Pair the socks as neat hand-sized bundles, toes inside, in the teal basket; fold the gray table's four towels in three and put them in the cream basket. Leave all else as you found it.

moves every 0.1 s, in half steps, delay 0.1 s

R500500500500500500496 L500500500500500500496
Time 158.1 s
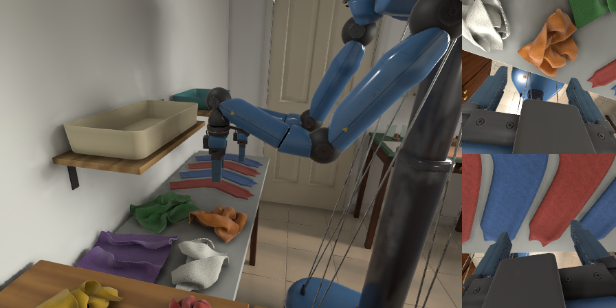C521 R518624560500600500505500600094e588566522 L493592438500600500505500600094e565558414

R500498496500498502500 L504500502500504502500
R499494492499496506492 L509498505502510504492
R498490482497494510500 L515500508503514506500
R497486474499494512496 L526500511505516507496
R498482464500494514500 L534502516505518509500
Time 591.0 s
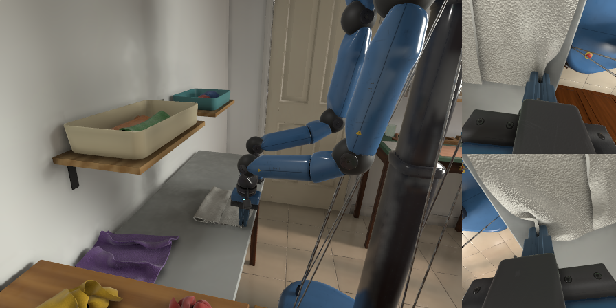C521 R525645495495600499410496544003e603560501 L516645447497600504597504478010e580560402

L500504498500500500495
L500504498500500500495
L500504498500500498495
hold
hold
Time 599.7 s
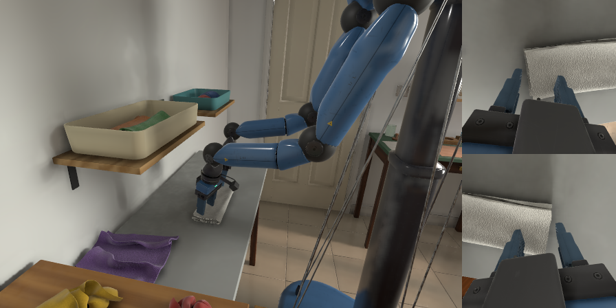C521 R493634506479597490498510600051e582556505 L481634454486597518545490589052e559555410

R506500499494520497500 L506498499505480495500
R506498499494518497500 L506500499505482495504
R506498497494516499500 L504500500503484496500
R504500498496512498504 L504500500503488496500
R502500500498508498500 L504500500502492498500
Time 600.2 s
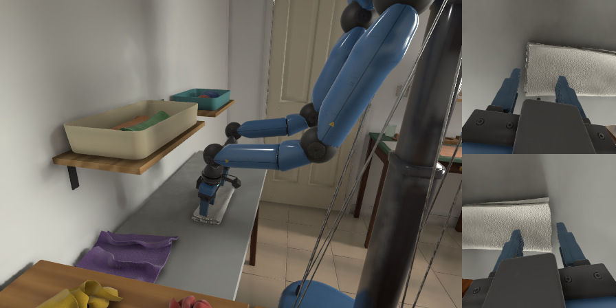C521 R494634506479597488516516597058e583557505 L482634454487597520528484595056e560556409

R500500500498504498500 L502500500502494498500
R500500500498502500500
L500498500500500500500
R502500500
hold
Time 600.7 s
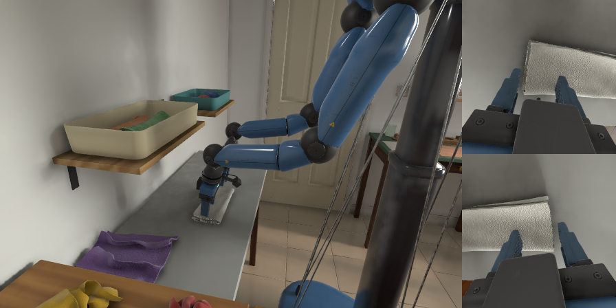C521 R495634506479597487519517597058e583557505 L483634454487597521524483595056e560556409

hold
hold
R500508500500500496500 L500510500500500498500
R500518500499500494500 L500520498499500494500
R500524500499500494500 L500524498497500492500
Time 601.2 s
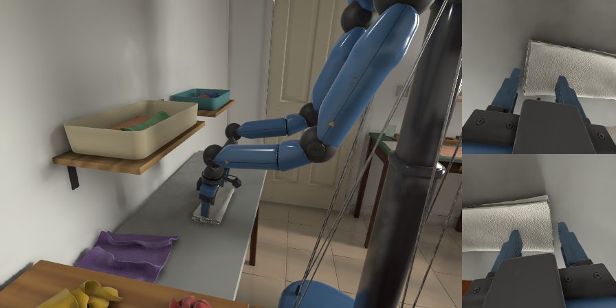C521 R495636506482597487520517597058e581556505 L483636454489597520524483596056e558555410

R500530500499500494500 L500528500497500494500
R500528500497500494500 L500528500500500496500
R500524500 L500526500500500496500
R500520500500500498500 L500520500
R502514500 L502514500
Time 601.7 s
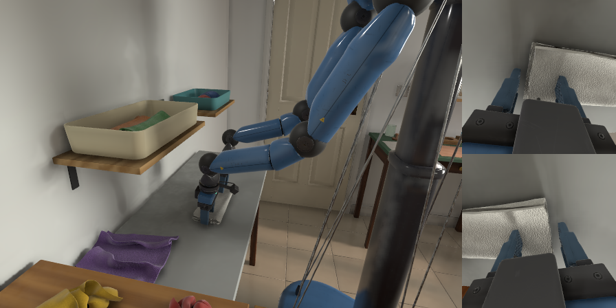C521 R494644506486598485520517596058e575554506 L483644454494598519523483596056e553553412

R500506500
L500502500500500500503
hold
hold
hold
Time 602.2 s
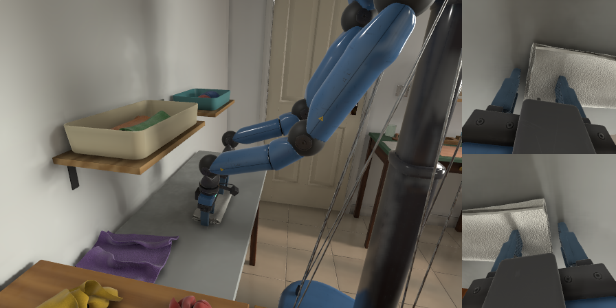C521 R495644506486598485520517596058e575553506 L483644454494598519523483596059e552552413

hold
hold
R500502498498500500492 L500502500502500498491
R500502496496500500484 L500502502504500498483
R499502492496500500500 L503502506504500500500
R499502488494500501475 L503504510506502499475
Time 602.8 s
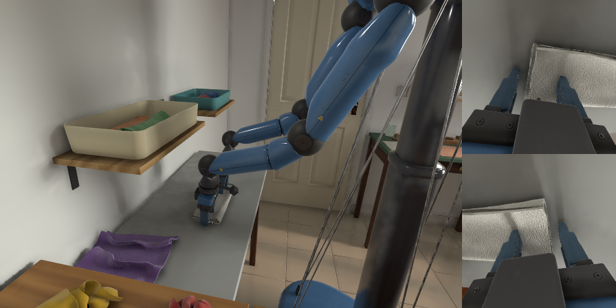C521 R494644505486598484520519596050e575553506 L483644454494598521523481595056e552552413

R499502490494500501500 L503504510506502499500
R497502494496500500500 L501502510506500499500
L500500504504500500497
hold
hold
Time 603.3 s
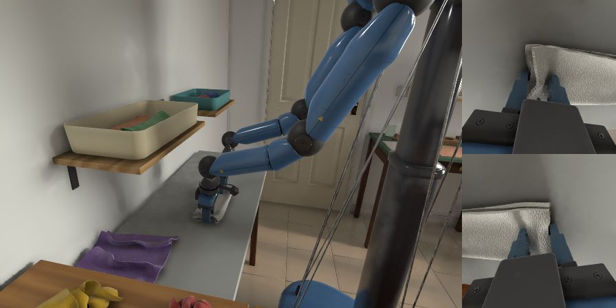C521 R494644504485597481520522595034e574553506 L483644456495597524524477594032e552552412

R500500498496498502490 L500502502504500500490
R500500496490498503490 L500502504508500497490
R500502496488500503490 L500500502510500497492
R497500494488500503500 L500500504512502499490
R497502494488498501490 L501502506512502499490
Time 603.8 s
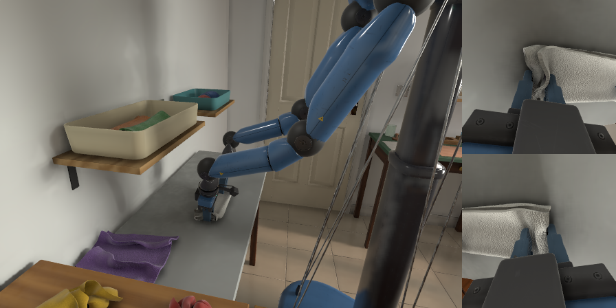C521 R494644503483594472518531593024e575553508 L484644457497594533524469592023e551552411

R497500494488498501490 L501502506512502497500
R497500494488498503490 L501500508512502497500
R497502494490498503490 L501502508510500497500
L498502504506500499500
R498502500498500500492 L498502502502500500492
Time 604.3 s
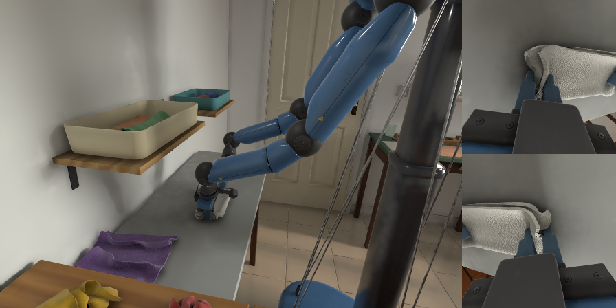C521 R494644502482592464516538591015e573552509 L484644458499592540524461589015e550552410

R500500500500502500492 L500502500500500500493
R500500500500502500492 L502502500500500500494
R500502498500500500500 L502502498500500500494
R500502500500500500494 L500502498500500500495
R500502500502500500494
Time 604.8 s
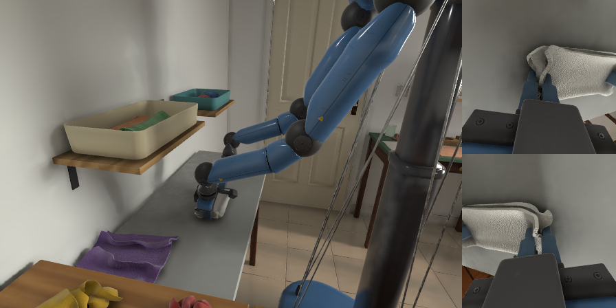C521 R494644502481591464517539590013e574552509 L484644458499591541524461589010e550552410

R500502500502500500494 L502502500498500500500
hold
hold
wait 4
R502488500500500502500 L502490498500500502500
R504474500501500506500 L504476498501500506500
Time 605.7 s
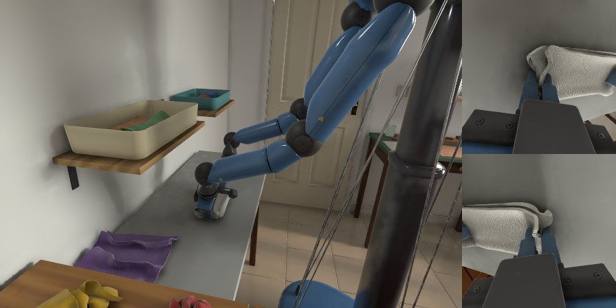C521 R494643501481591464516539591012e575553509 L484643458499591541524461589010e551553410

R506462499503500508500 L508462497501500508500
R510452497503500508500 L509454495501500510500
R513448492503500508500 L513448490501500510500
R515446488503500510500 L515444488501500508500
R514442486503502510500 L514442486501500508500
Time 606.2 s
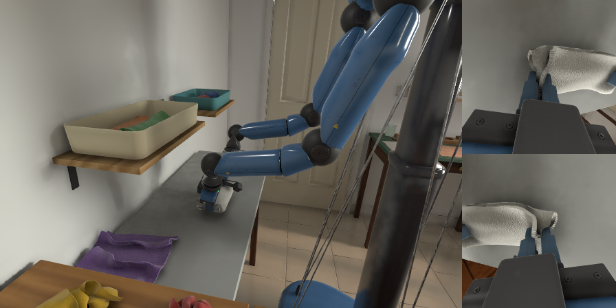C521 R497630500474591467513537592012e588558506 L487630456491591542527462589010e565558405

R516440484503500508500 L514440484501500510500
R514440484503500508500 L514440484499500510500
R512438484501500508500 L512438486499500508500
R509438489501500508500 L509438489501502508500
R505440491503500508500 L505440491501502508500
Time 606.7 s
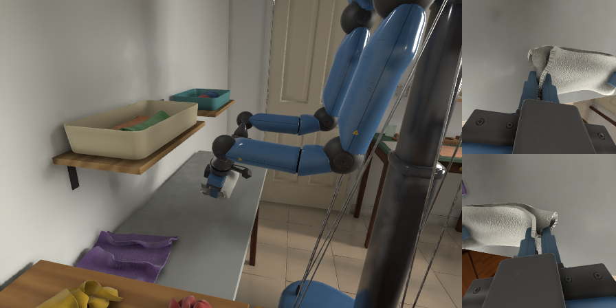C521 R500613496466589469511536593012e599560503 L490613452483589542530464588010e575560401

R501440492503500506500 L503440494501500508500
R501440494503500506500 L501440494501500506500
R501440494501500506500 L501440494501500506500
R501440494501500506500 L501438494501500508500
R502438496501500506500 L501438494501500508500
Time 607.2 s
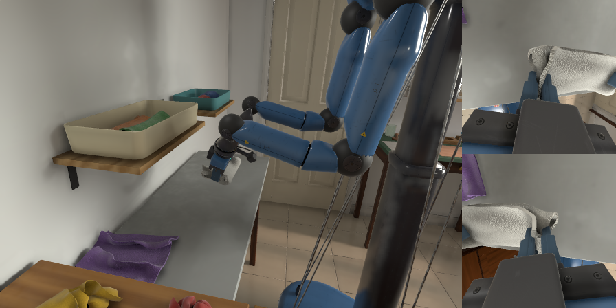C521 R501596494461587471509535593012e602560503 L491596450477587543532465588010e579560400

R502438496503500508500 L502438496501500506500
R502438496503500508500 L502438496501502506500
R502438496501500506500 L502438496501502506500
R500438496501500506500 L500438496501500508500
R499438494503500508500 L499438494501500508500
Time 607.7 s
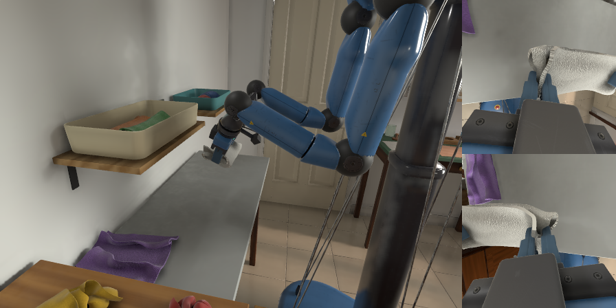C521 R501581493456585472507534594012e601560503 L491580449472585544534466588010e578560400

R499438494503500508500 L499438494501500508500
R499438494503500508500 L499438494501500510500
R497438494503502508500 L497438494501500510500
R497438492501502510500 L497438492501502510500
R497438490503500512500 L495438493501502512500
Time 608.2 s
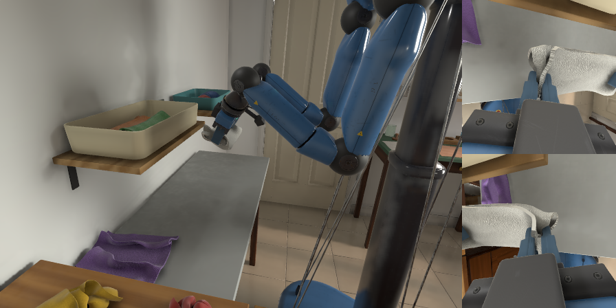C521 R501562491448582475505532595012e596560503 L491562447464582545537468587010e574560401

R495438491504500514500 L495438491502500516500
R494438487504500518500 L494438487502498518500
R492436483507500521500 L494438483503498522500
R492438481507502521500 L493438479503500522500
R493440479504502518500 L491440479502500518500
